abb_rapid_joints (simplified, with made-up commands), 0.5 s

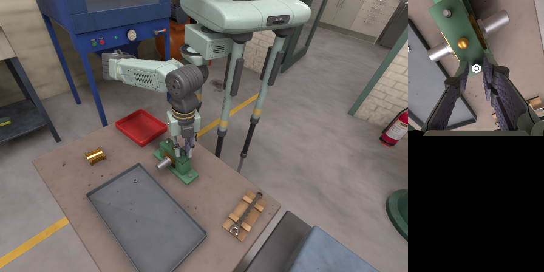R joints -5 105 -71 101 -71 105 -149, 475 396 113, 0 0 -100, -98 18 0, 22. Torso joints 613. Base. Camera 687 808 620, -42 -60 -69, -86 50 8
MoveAbsJ [-4.6,105.4,-71.4,101.1,-70.6,104.5,-149.1], v10, fine, tool0;
g_MoveTo 21.9;
Set_torso [612.7];
Set_base [0.0,0.0,0.0];

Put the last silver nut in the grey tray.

MoveAbsJ [-2.9,111.4,-75.3,100.7,-65.9,99.5,-102.2], v50, fine, tool0;
Set_base [-0.1,0.1,0.0];
